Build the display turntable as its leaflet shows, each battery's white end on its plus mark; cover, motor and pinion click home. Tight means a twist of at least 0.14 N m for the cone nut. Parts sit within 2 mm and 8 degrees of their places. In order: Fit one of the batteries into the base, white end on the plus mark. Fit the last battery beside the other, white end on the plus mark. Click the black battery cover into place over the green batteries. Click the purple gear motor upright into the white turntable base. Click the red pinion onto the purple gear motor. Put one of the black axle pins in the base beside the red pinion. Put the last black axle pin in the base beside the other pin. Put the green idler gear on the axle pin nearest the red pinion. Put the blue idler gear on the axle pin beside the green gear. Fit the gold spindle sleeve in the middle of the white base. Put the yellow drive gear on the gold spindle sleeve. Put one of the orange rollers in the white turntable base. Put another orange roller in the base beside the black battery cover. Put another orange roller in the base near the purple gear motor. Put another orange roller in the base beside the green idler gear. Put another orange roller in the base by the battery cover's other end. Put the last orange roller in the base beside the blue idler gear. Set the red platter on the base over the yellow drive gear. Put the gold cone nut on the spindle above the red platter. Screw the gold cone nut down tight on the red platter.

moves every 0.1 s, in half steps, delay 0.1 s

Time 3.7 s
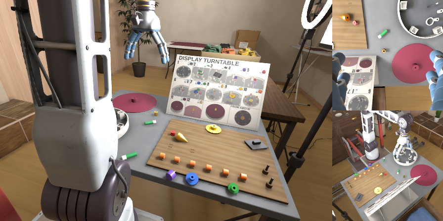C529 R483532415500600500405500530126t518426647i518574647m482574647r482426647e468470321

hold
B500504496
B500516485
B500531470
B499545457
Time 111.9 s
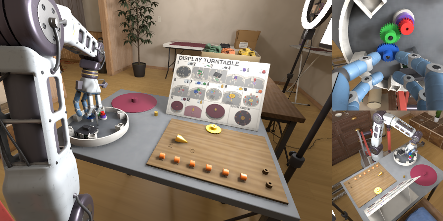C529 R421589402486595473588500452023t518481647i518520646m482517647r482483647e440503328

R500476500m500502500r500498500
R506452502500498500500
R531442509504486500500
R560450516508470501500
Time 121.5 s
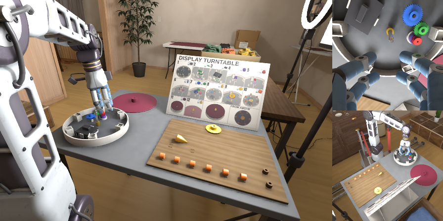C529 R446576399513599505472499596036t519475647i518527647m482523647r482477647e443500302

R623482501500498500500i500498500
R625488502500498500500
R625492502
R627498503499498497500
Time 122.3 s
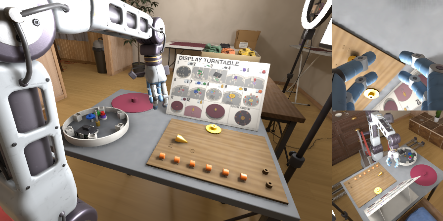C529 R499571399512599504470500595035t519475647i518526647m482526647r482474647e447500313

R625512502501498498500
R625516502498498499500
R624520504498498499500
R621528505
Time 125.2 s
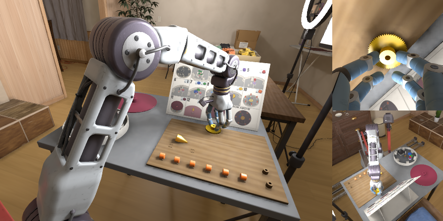C529 R559595400512599504466500594021t519482648i518519648m482514647r482486647e481512338

R496488498m500493497
R489466500i500488496
R468446500
R434434498
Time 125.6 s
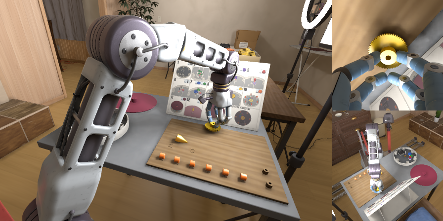C529 R558592400512599504467500594019t519484647i518519647m482507644r482492644e480512337

R406436498
R388446499499502502500
R382460498
R378466497500502500500
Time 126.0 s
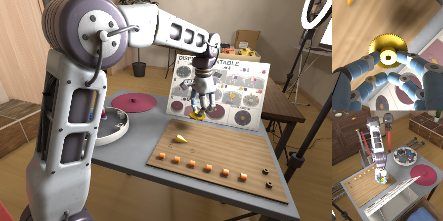C529 R537578400512599504467500594019t519484647i518519647m482507644r482492644e467506330

R375472498
R375476498499502502500
R377482499499502502500
R375484498499502502500
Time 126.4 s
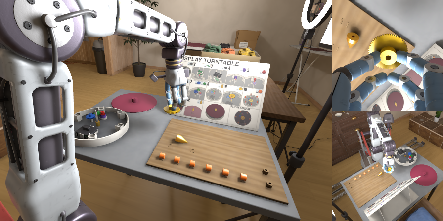C529 R513573400512599504468500595019t519484647i518519647m482507644r482492644e452501319

R373486499499502502500
R374490500
R375494498499502502500
R375496498
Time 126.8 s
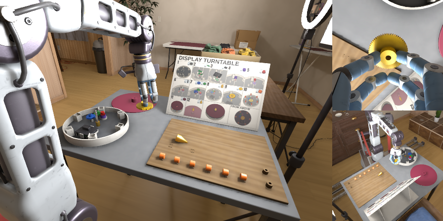C529 R483569399513599503470501595019t519484647i518519647m482507644r482492644e444500309

R373498499501502503500
R373502499501502503500
R376506501499502502500
R383514501499502502500
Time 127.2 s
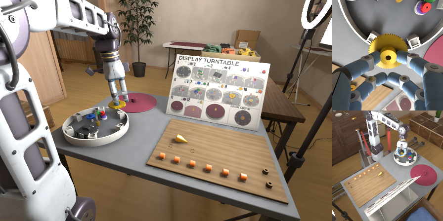C529 R456569399513599503471501596019t519484647i518519647m482507644r482492644e443500302

R402520501
R435524501
R464522502
hold
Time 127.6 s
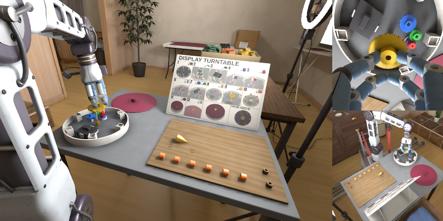C529 R439573399513599503472501596019t519484647i518519647m482507644r482492644e443500303

hold
hold
hold
hold
R501504498
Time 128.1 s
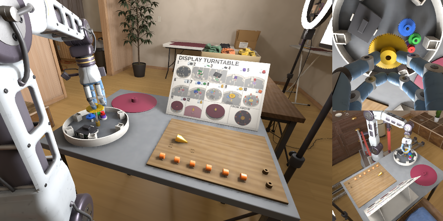C529 R437574399512599503472501596019t519484647i518519647m482507644r482492644e443500304

R501508498502500501500
R501510498
R500510500
R500510500
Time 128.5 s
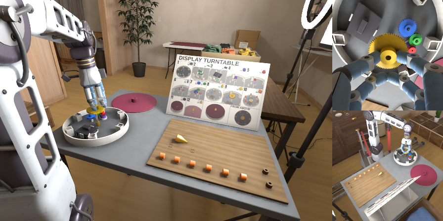C529 R438576399512599504472500596019t519484647i518519647m482507644r482492644e443500303

R500510500
R500510500
R500508500
R500506500
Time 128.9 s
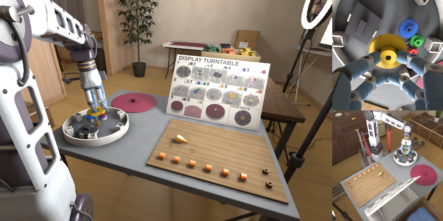C529 R438578399512599503472500596019t519484647i518519647m482507644r482492644e443500303

hold
hold
hold
R498514499
R498530499
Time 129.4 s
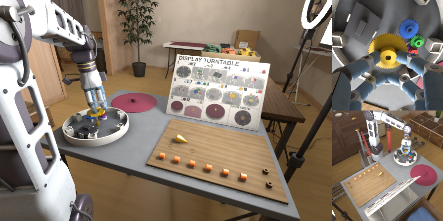C529 R438579399512599503472500596019t519484647i518519647m482507644r482492644e443500304

R500540500
R500540500
R500532500
R500522500
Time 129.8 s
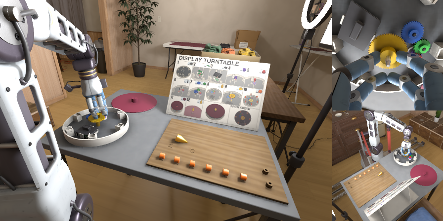C529 R437586398512599503472500596019t519484647i518519647m482507644r482492644e443500305

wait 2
R500500500
hold
Rt500506498i500491497
Rt500502499i500497499
R500498500t500499500i500501500m500501500r500499500
hold
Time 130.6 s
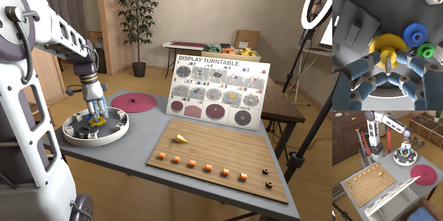C529 R437589398512599503472500596020t519483647i518520647m482507644r482492644e443500306

Rt500499500i500501500m500502500r500498500
Rt500499500i500501500m500502500r500498500
R500496500t500497499i500503499m500504500r500496500
R500474500t500494499i500505499m500510501r500491501
R503450497t500494499i500506499m500513502r500488501
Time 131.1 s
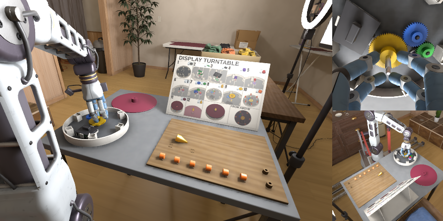C529 R437588398512599503472500596025t519481647i518522647m482509643r482489644e443500306

R526438485500490500500i500503500m500512503r500489502
R552440468500478500500i500500499m500508502
R582460450499466502500i500498500r500496501
R602484438499456502500
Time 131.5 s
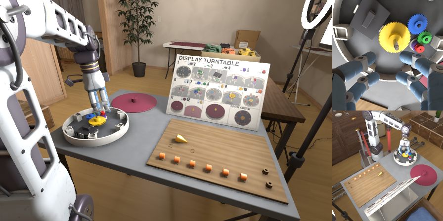C529 R443577395511599505464500593035t519475646i518526647m482522646r482478646e443500298

R612500434500452500500m500501500
R612508434501452498500
R612514434500452496500
R612518434500452496500m500501500
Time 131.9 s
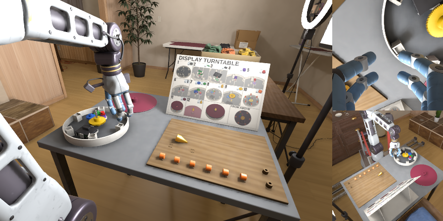C529 R465575382507599509436498576033t519475646i518525647m482524646r482476646e438502285

R612522434502452496500
R609528435502454496500
R601538440500458496500
R589548448500462496500
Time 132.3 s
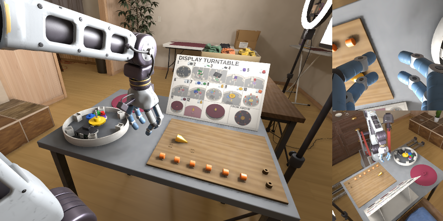C529 R486579370505599512415498553033t519475646i518525647m482525646r482476646e428503286

R562548465500474496500
R534542480499486497500
R514524493
hold
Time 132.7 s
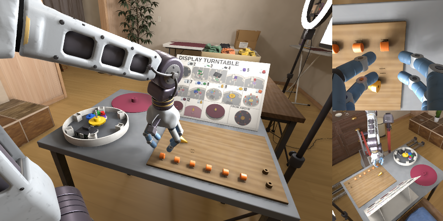C529 R502588360504599514405499532033t519475646i518524647m482525646r482476646e428502293

R500502500501500498500
hold
hold
R500510500t500501500i500498500m500499500r500501500
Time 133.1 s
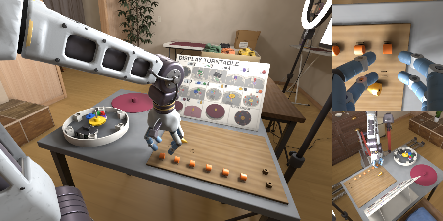C529 R503590359505599514405500531033t519475646i518524647m482525646r482476646e428502294

R498522499t500504500i500496500m500496500r500504500
R498526499t500503499i500495499m500495499r500504499
R500522500t500501500i500499500m500499500r500500501
R500514500i500499500r500499500
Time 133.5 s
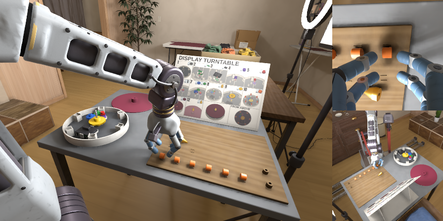C529 R503594359505599514405500531027t519478646i518521647m482522646r482479646e429502294

Rt500503500i500495499m500496499r500504499
Rt500500501i500499500m500500501r500501500
Rt500501500i500499500m500499500r500501500
Ri500500501m500501501r500499501
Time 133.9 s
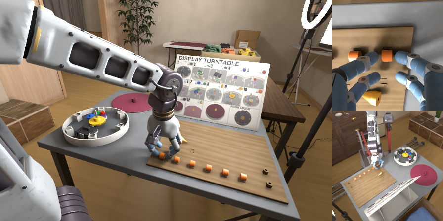C529 R503595359505599514405500531024t519479647i518519646m482521646r482480646e429501295

Rt500504500i500496500m500496500r500503500
Rt500504500i500496500r500504500
Rt500504500i500495500m500495500r500504500
Rt500505500i500496500m500495500r500504500
Ri500496500m500495500r500504500
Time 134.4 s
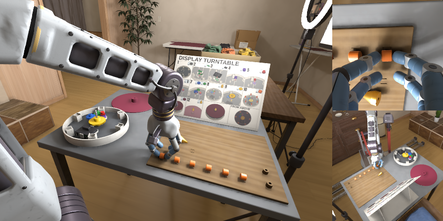C529 R503595359505599514405500531016t519483646i518515646m482517646r482483646e429501294

Rt500502500i500495500m500495500r500504500
Rt500499500i500500499m500495500r500504500
Ri500500499m500495500r500504500
Rm500495500r500504500
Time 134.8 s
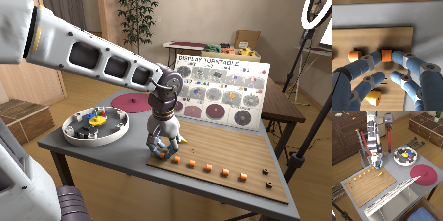C529 R503595359505599514405500531014t519484647i518514647m482511647r482488646e429501294

Rm500495500r500504500
Rm500495500r500504500
Rr500504500
Rr500505500
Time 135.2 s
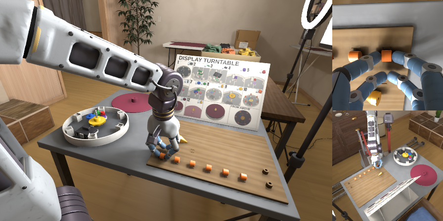C529 R503595359505599514405500531015t519483647i518514646m482506647r482492647e429501294

Rt500504499i500496499m500495498r500504498
Rt500508497i500491497m500490495r500508496
R499498502
R492484508t500506498
R480468516
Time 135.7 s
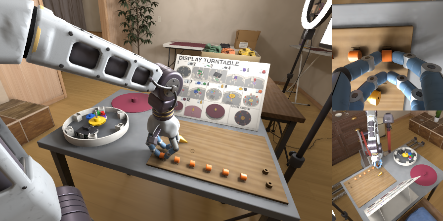C529 R502595359505599514405500531012t519486646i518513646m482505646r482493646e429501294

R452462536
R427466556
R414474566500502500500
R410482571
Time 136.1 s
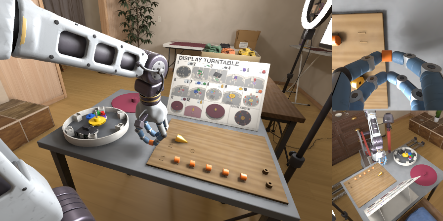C529 R491588368505599514405501531012t519485646i518513646m482505646r482493646e428502289

R406486574501502503500
R406492574501502503500
R410496571
R417500563501502503500
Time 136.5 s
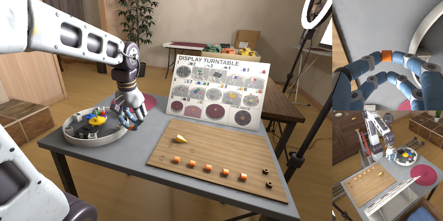C529 R474585382506599514405501532012t519485646i518513646m482505646r482493646e436502287

R438504550
R460508533
R480506518
hold
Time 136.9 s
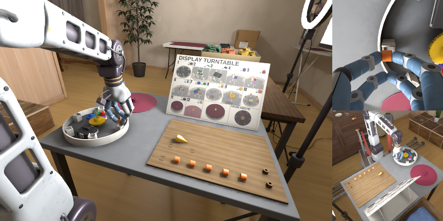C529 R459586393505599514406500533012t519486646i518513646m482505646r482493646e441501293

hold
hold
R500502500
R503506499499500497500
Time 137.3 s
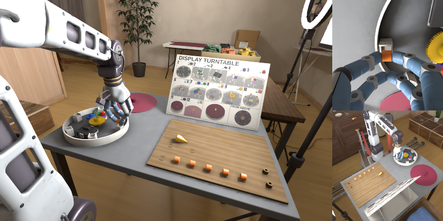C529 R459586393505599514406500533012t519486646i518513646m482505646r482493646e441501294

R503508499
R500508500
R500508500
R500510500
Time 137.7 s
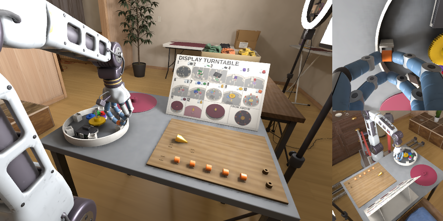C529 R459587393506599514406501533012t519486646i518513646m482505646r482493646e441501294

R500510500
R500510500
hold
hold
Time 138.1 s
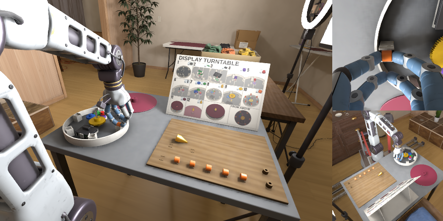C529 R459590393506599513406501533012t519486646i518513646m482505646r482493646e441501295

hold
Rt500503499i500496498m500496498r500504498
Rt500499500i500499500m500499500r500501500
Ri500501500m500501500r500499500
Rt500499500
Rt500499500i500501500m500501500r500499500
R501496498i500501500m500501500r500499500
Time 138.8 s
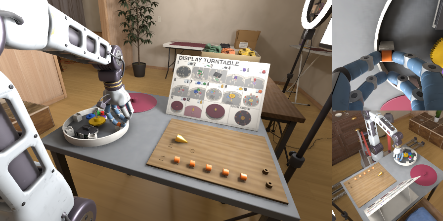C529 R459589393506599513406501533015t519484647i518515646m482506647r482491647e441501295

R506478496t500495500i500505500m500505500r500495500
R515458491t500494500i500507500m500510500r500489500
R545454469498498499500t500496500i500505500m500513500
R576462447
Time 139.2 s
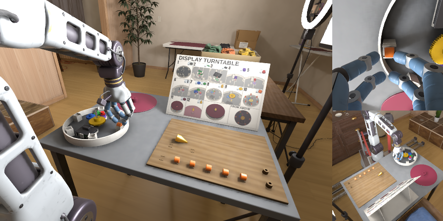C529 R461585392506599514406501533023t519480647i518518646m482510647r482487647e441501293

R594474435500498500500t500501500
R602486432
R605498429r500499500
R604504428500498500500
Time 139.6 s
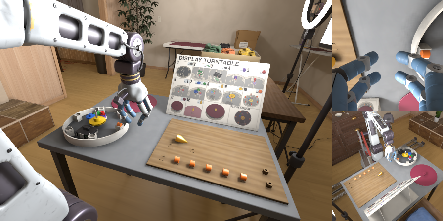C529 R479579380505599514405500532026t519479647i518521646m482520647r482480647e434502287

R604512428
R603520430
R596530436
R586538445498498499500
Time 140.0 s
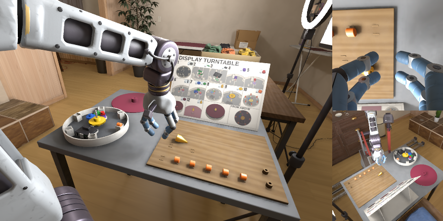C529 R501581365504599515405499531026t519479647i518521646m482520647r482480647e429502293

R559542462
R533540479
R512524492
hold
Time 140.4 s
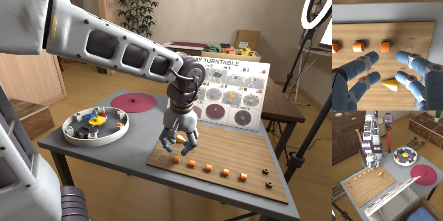C529 R514589356504599514405499530026t519479647i518521646m482520647r482480647e433501300

R500500500
hold
R500502500
R500512500
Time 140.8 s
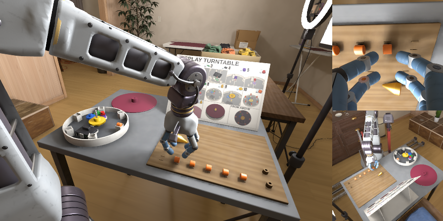C529 R515590355504599514405500530026t519479647i518521646m482520647r482480647e434501300

R501522498
R501526498
R500522500
R498514499
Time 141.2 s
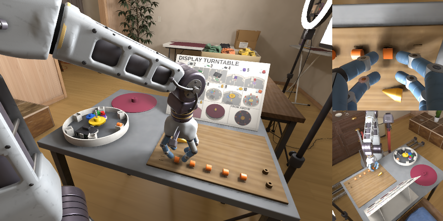C529 R515594355504599514405500530026t519479647i518521646m482520647r482480647e435500300

hold
R500500500
hold
Rt500502500i500499500m500498500r500502500
Rt500505500i500495500m500494500r500505500
Rt500505500r500505500
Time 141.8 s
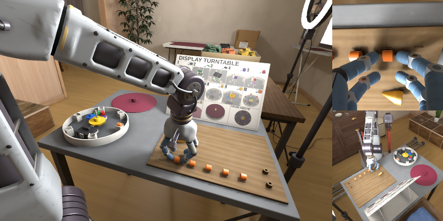C529 R515595355504599514405500530025t519479647i518521646m482520647r482480647e435500301

Rt500505500i500495500m500494500r500505500
Rt500505500i500495500m500494500r500505500
Rt500505500i500495500m500494500r500505500
Rt500501500i500499500m500494500r500505500
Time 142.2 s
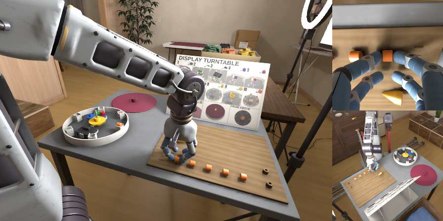C529 R515595355504599514405500530015t519485647i518516646m482514647r482485647e435500301

Ri500500499m500494500r500505500
Rt500500499i500500499m500494499r500505499
Rr500506500
Rt500503499i500497499r500502499
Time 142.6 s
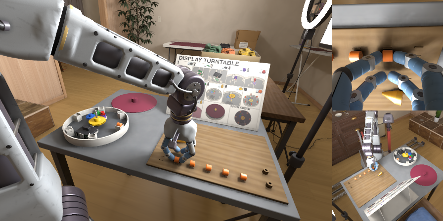C529 R515595355504599514405500530014t519486647i518516647m482507647r482491647e435500301

Rt500507498i500492498m500493497r500507497
R497498501i500490497m500491496r500508496
R486484503500506500500
R466468508500514500500t500506498
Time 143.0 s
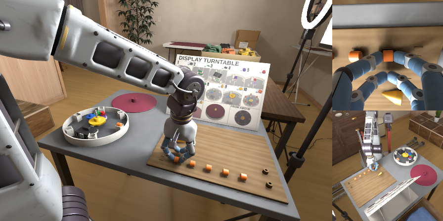C529 R515595355504599514405500530012t519487647i518515646m482505647r482493646e435500301

R432464517498530499500
R401468524497542501500
R383476527499550502500
R378482527499552502500
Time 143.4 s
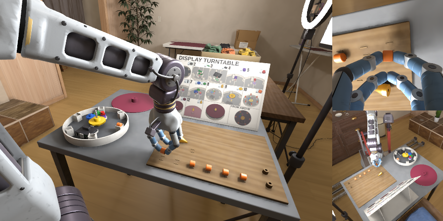C529 R501589359507599512412501548012t519487647i518515646m482505646r482493646e427502292

R380488528499552502500
R384490528499550502500
R384492528502550501500
R384496528502550501500
